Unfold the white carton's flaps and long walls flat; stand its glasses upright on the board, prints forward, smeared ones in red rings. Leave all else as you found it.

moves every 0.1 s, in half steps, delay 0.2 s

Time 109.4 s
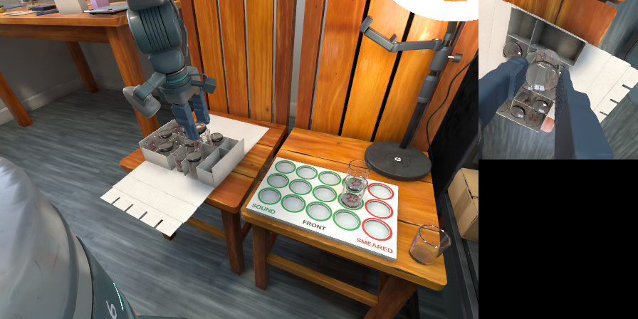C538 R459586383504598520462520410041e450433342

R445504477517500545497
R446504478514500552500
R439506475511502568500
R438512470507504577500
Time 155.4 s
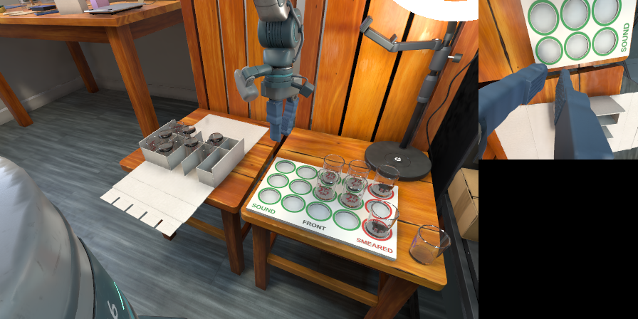C538 R510595391499600490419494441017e481460342

R390500548506550496500
R391504546508550497515
R390506548508548497500
R393506545509548499509
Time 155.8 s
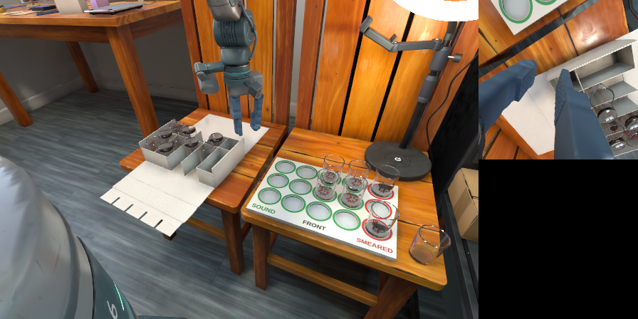C538 R487596402500600494404498474035e467458348

R411504537508540501500
R434502527508530501500
R465500514504516500500
hold
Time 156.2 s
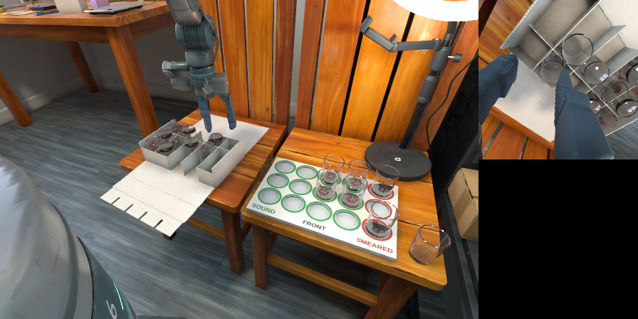C538 R466598411500600499400500505053e454459353

hold
hold
R502516501501500503500
R504536501
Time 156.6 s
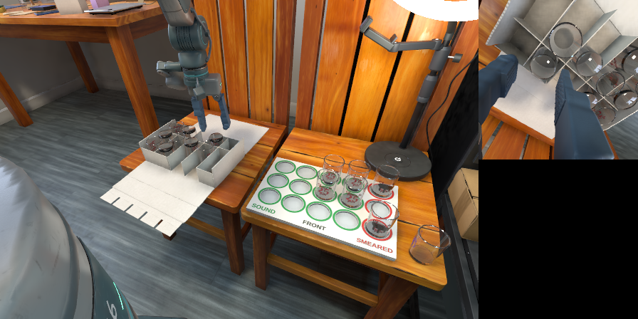C538 R463598412501600500400501509053e451459353

R502544501
R500536500
R501520498
R503506497
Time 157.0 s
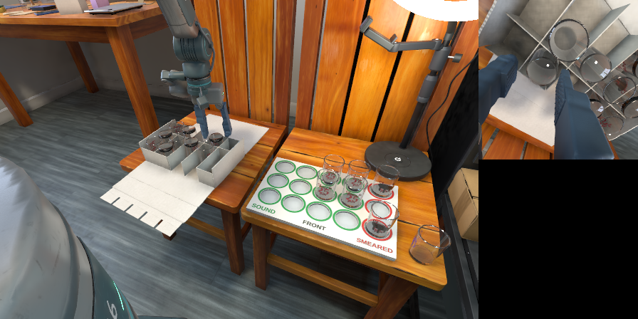C538 R464605413499600500400499509053e452465355

hold
hold
R501498498500500500484
hold
hold
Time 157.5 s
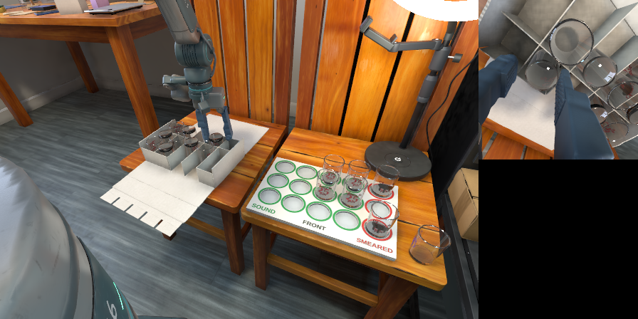C538 R464607412499600500400499509053e452467355

hold
hold
hold
R500462500
R499426497
